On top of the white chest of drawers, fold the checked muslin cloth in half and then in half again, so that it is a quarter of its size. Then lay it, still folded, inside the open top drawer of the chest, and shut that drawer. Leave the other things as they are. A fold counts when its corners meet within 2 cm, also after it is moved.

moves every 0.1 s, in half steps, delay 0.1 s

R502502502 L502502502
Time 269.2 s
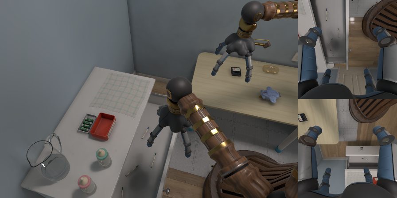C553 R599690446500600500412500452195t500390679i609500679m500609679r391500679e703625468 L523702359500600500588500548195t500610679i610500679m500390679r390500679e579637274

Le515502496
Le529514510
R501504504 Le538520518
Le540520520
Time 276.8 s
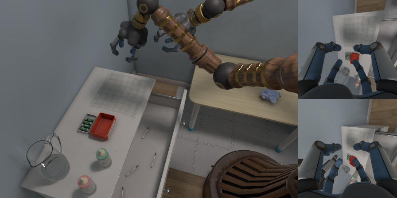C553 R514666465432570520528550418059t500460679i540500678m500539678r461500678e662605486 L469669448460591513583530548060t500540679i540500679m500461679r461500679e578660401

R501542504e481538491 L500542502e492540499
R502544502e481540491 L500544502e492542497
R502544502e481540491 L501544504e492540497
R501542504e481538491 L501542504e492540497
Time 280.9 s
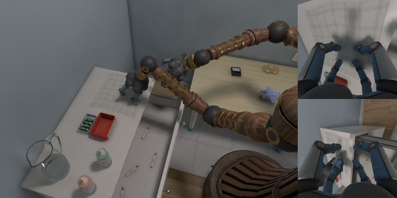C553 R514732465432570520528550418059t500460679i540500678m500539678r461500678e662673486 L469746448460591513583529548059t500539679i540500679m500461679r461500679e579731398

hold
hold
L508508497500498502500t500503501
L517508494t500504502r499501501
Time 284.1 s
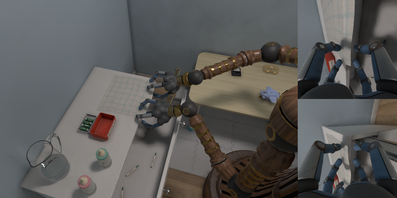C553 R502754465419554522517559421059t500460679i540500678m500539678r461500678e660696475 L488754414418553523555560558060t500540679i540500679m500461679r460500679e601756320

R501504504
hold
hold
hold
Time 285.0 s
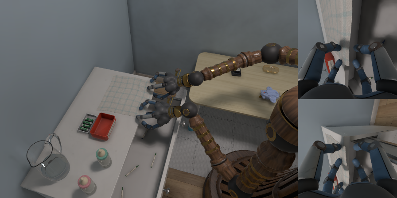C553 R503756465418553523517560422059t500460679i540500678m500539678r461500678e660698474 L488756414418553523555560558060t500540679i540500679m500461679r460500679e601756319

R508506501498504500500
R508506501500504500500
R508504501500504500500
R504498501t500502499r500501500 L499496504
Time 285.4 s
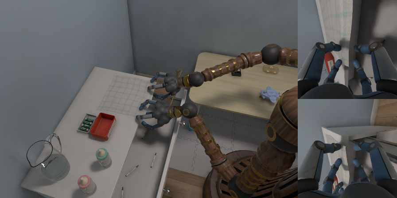C553 R504756465419553525515560422060t500459679i540500678m500539678r460499679e661699474 L488756414418553523555560558061t500540679i540500679m500460679r460500679e601756319

R500492502 L497490504
R493492505500498500500 L500492502
R491498505500494500500
R493500505 L502500502
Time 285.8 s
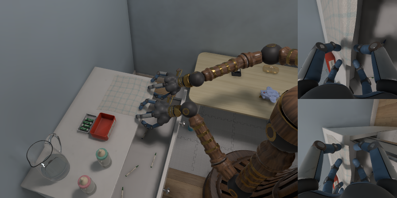C553 R503754465419553525515560422059t500461678i540500678m500539678r460500679e661698474 L488754414418553523555560558060t500540679i540500679m500460679r460500679e601756320

Rt500499500
L502502502
R502504502
hold
hold
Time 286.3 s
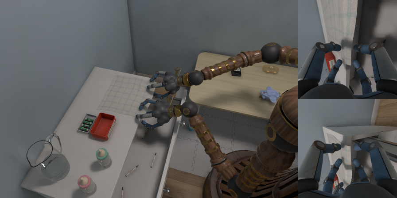C553 R503754465418553524517560422060t500460678i540500678m500539678r460500679e660697475 L488754414418553523555560558060t500540679i540500679m500460679r460500679e601756320

R502502500
R500502500
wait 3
R502502502t500504500i496500500m500496500r505500500 L502500502t500495500i495500500m500505500r506500500
R504500503
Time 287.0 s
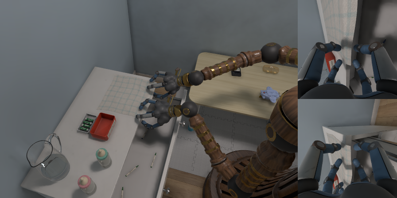C553 R502754465419553524517560422060t500460678i540500678m500539678r460500679e660697474 L488754414418553523555560558060t500540679i540500679m500460679r460500679e601756320

R504498501i496500500m500496500 L504498503t500495500i495500500m500505500r506500500
Rt500504500i496500500m500496500r505500500 L504498503t500495500i495500500m500505500r506500500
R502500500i496500500m500496500r505500500 Lt500495500i495500500m500505500r506500500
R504500503t500504500i496500500m500496500r505500500 L502502502t500495500i495500500m500505500r506500500
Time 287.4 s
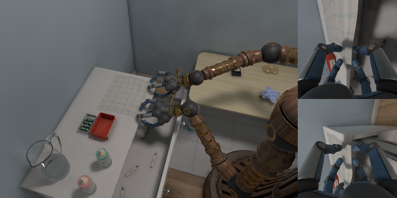C553 R503753465418553524517560422052t500464678i536500678m500536678r464500679e661697475 L489753414418553523555560558050t500535679i535500679m500465679r466500679e601756320

Rt500504500i496500500m500496500r505500500 L504502501t500495500i495500500m500505500r506500500
Rt500504500i496500500m500496500r505500500 Lt500495500i495500500m500505500r506500500
R504504501t500504500i496500500m500496500r505500500 Lt500495500i495500500m500505500r506500500
Rt500504500i496500500m500496500r505500500 L504502503t500495500i495500500m500506500r506500500
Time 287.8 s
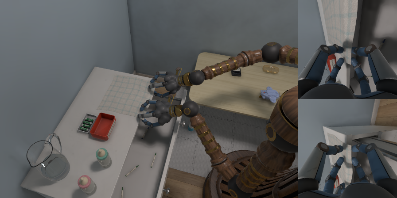C553 R503753465418553524517560422041t500469678i531500679m500530679r471500679e661697475 L489753414418553523555560558037t500528679i529500679m500471679r474500680e601756320

R504502503t500504500i496500500m500496500r505500500 Lt500495500i494500500m500506500r507500499
Rt500504500i495500500m500495500r505500500 L504502503t500495500i494500500m500506500r507500499
R504500503t500504501i495500500m500495500r505500500 L504500503t500495500i494500500m500506500r506500500
R504500501t500504501i495500500m500495500r506500500 L504498503t500495500i494500500m500506500r505500500
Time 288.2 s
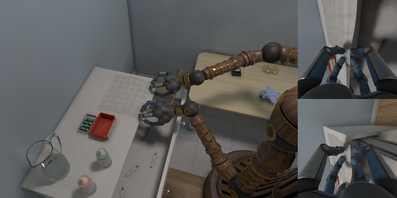C553 R504753464418553523517560422032t500474678i526500679m500526679r476500679e662697475 L489753414418553523555560558024t500522679i523500679m500478679r481500679e601756320

R504498503t500504500i495500500m500495500r506500500 L502498500t500495500i494500500m500506500r506500500
R502498502t500506500i495500500m500495500r506500500 L502498500t500494499i494500499m500506499
R502500502t500506500i495500500m500495500r506500500 Lt500496499m500503499r502500499
R502500500t500505500i495500500m500495500r506500500 L504500503t500491495i486500492m500514492r514500492
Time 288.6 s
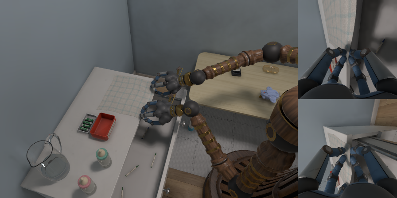C553 R504752464418553524517560422023t500479679i521500679m500521679r482500679e662697476 L490752413418553523555560558013t500516679i517500680m500484680r486500679e601756320

R504500501t500506500i495500500m500495500 L504498503t500484490i475500484m500526483r525500483
R504498501t500505500i494500500m500494500r502500499 L504498503t500481488i471500480m499530479r530500479
R504496503t500503498i495500498m500495498r506500497 L504496503r528499480
R504492503498500498500t500508495i487500493m500487493r515500492 L504490503498500498500m498528481
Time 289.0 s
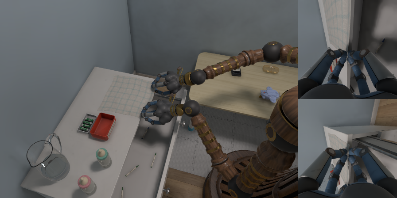C553 R505751464418553524517560422009t500486679i515500679m500515680r488500680e662696476 L490751413418553523555560558004t500512677i511499677m502488677r491501677e601756320

R502474502497500493500t500510494i485500491m500485491r518500491 L502472502497500492500i474501482r527499481
R502454502496500487500t500511495i485499491m499484491r518500491e467430517 L502456500496500487500m498527481
R510448499494500483500t500512494i483498490m498482489r519500489 L510448499494500485500t500483489i475501482
R521450497494500483500t500511494i484498491m498483490 L519450497494500485500i475501483m498527482r526499482
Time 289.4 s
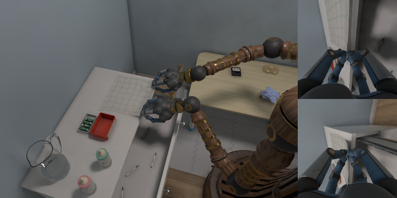C553 R505745464421557523519558421005t500488678i512502678m502513679r491500679e661689479 L491745413421558523559558557004t500512677i511499677m502488677r491501677e600757327

R529452496496498485500t500509495i486498492m498485491r515500491 L527452494496498485500m498526482
R533454495496498485500t500508496i489498494m498487493r513500493 L531452493496498487500
R535456493496500485500t500506496i491498495m498489494r511500494 L533454493496500487500
R533458495496500487500t500506497i492498496m498491495r509500495 L531458494496500487500
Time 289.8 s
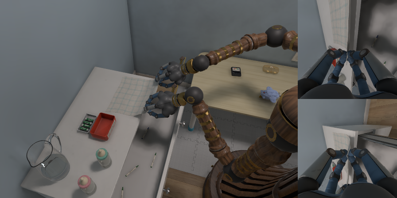C553 R511734462428566520526553419005t500488679i512502678m502513679r491500679e661676485 L497734412428566521564553555004t500512677i511499677m502488678r491501677e599756340

R520474499t500505498i493498497m498492496r508500496 L519476497497498492500
Rt500504498i494499497m498493496r507500496 L506494501i476501483r525499482
Ri495499497m498493497
R500504502i496499498m498494498r506500497
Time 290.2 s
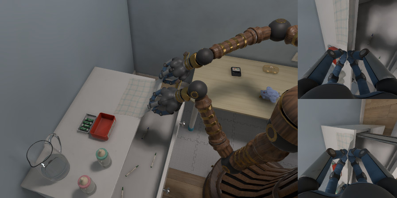C553 R516728461432570519529550419006t500488679i513501679m502513679r491500679e662670487 L501728410432571520568550555004t500512677i511499677m502488678r491501677e598755348

Rt500503499i497499499m498495498r505501498
Rt500502499m498496498r504501498
Ri498499499m498497498
Rr504501498
hold
Rt500502499
R493504505r503501498 L491502505499500496500
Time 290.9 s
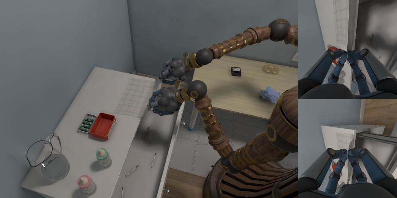C553 R516728461432570519529550419007t500487679i513501679m501514679r490499680e662670487 L501728410432571520567550555004t500512677i511499677m502488678r491501677e598755348

R476506509500500498500i499499499m499497499 L474504510496500489500
R458510514 L454508513494500483500
R441512518498500498500 L437512517493500477500e464468606
R433514518498500498500 L428514520492500473500
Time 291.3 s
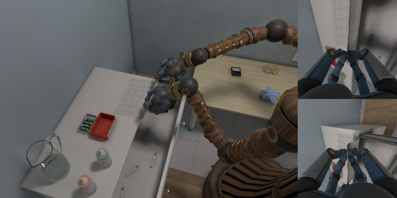C553 R509729463433571519530550418008t500487679i513501679m501515680r489500680e657670485 L494729412439578517572544553004t500512677i511499677m502488678r491501677e595753359

R430516520498500498500 L426516523490500470500
R431520518498500498500 L424518521490500470500
R431526518500502498500 L424524521492500473500
R433532518500502498500 L426528519492500473500
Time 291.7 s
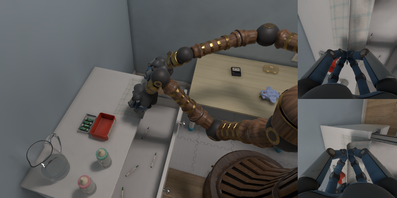C553 R493733466435574518531548418008t500487679i513501679m501514680r489500680e644669476 L477733416459590512581530551004t500512677i511499677m502488678r491501677e583741384

R437534517500500498500 L435532519492500473500
R445536516 L441536518492500475500
R455538516500500500500 L451538517494500475500
R464536513500500498500 L459538514493500479500
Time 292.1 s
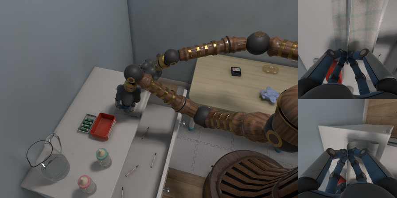C553 R479740470436575518532547418008t500487679i513501679m501514680r489500680e630670462 L463741419480598506586515549004t500512677i511499677m502488678r491501677e567728395

R472532510 L468534511494500483500
R483528508 L478526509498500490500
R495516505 L491514507499500496500
hold
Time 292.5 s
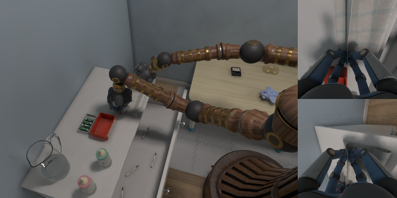C553 R473747471437576517533546418008t500487679i513501679m501514680r489500680e622673451 L457748421492600502587506549004t500512677i511499677m502488678r491501677e557720398

hold
hold
hold
hold
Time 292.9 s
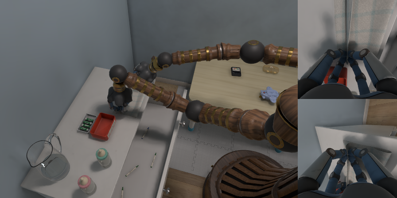C553 R473746472437575518532547418008t500487679i513501679m501514680r489500680e622673450 L457747421492600502587506549004t500512677i511499677m502488678r491501677e557720399

L498506502
hold
hold
hold
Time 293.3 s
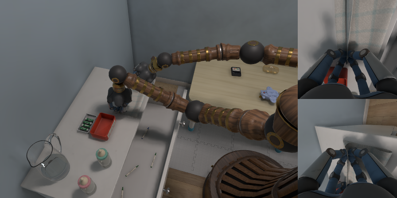C553 R473747471437575518533547418008t500487679i513501679m501514680r489500680e621673449 L457748421492600502587506549004t500512677i511499677m502488678r491501677e557720398

L502502500
hold
Rt500497500i503499500m499502499r498500499 Lt500491493i484501488m498518487r516499488
R504500501t500485501i515499501m499514500r484500501 L500500502t500510500i506501498m498495497r493499498
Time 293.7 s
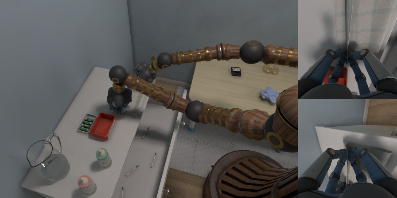C553 R473747472437575518532547418008t500487679i513501679m501514680r489500680e621673450 L457748421492600502587506549004t500512677i511499677m502488678r491501677e557720398

R500498502t500477500i524499500m499523499r474500499 L495498503t500528504i525501502m498478501r475499502
R493494503t500482500i523499501m500523500r474500500 L491494505t500524503i529501503m498477502r477499502
R489486504t500486499i516500500r482500499 L485486506t500520501m499474503r473499503
R489480504i511500501m500511501 L483478508t500507499i512500501m500486501r485500501
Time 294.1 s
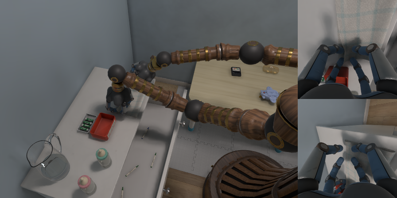C553 R471745472437575518533547418048t500466679i534500679m500534678r466500679e620672448 L455746421492600502587506549047t500536680i533500678m500469678r471500678e556719399

R491468505i505500500m500505500 L487468508m500494501r492500501
R495456505i501500500m500501500 L491458507i501500500e476468515
R515462506 L499466506502500500500e485472518
R539480510e522488540 L507486505504500499500t500499500e492482511
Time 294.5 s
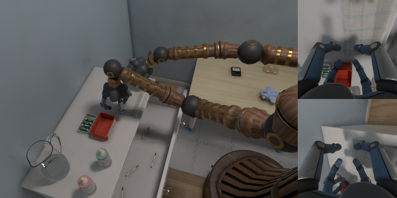C553 R468737473437575518533547418061t500460679i541500679m500541679r460500679e617668445 L452739422492600503587505549061t500540679i540500679m500460679r460500679e552714402

R558492517e538492558 L511500506507500497500e497486508
R570488518498500500500e549494566 L513502506509500495500e496484512
R580490520e557498565 L513502506509500495500e498484514
R590490521e565496566 L515500508511500494500e499480518
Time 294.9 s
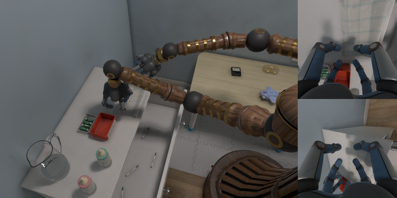C553 R482734476437575518532547418060t500460679i540500679m500540679r460500679e629666463 L455738423495599509587500549060t500539679i540500679m500460679r460500679e554711406

R597488525 L517502509513500494500e499476520
R601486527 L517502509513502494500e501476520
R601486527 L517502509511502494500e499474520
R603488527 L517502509511500492500e497470520
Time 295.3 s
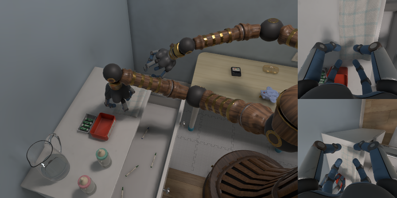C553 R503730481437575519532547418060t500460679i540500679m500540679r460500679e649665481 L459737425500598519587491548060t500539679i540500679m500460679r460500679e557707411

R603488527 L519502509513500492500e497470518
R601486529 L517502509513500494500e497472518
R601486529 L517504509513500494500e495472518
R603488527 L517502509513500492500e494470515
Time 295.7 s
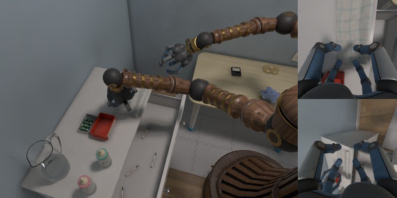C553 R522726486436575518532547418060t500460679i540500679m500540679r460500679e671664492 L462737427504596528587483547060t500539679i540500679m500460679r460500679e559701417

R601488527 L517502509511502492500e492466515
R601486527 L517504511511502494500e492468515
R597488526 L517502511511500494500e492470513
R564494520 L513502506507500495500e489480504
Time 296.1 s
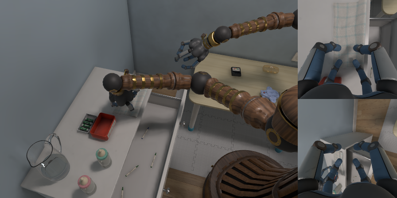C553 R548722492437575518532547418060t500460679i540500679m500540679r460500679e693662499 L467737429510592539586472543060t500539679i540500679m500460679r460500679e561694421

R523500509 L506502503502500498500
hold
hold
hold
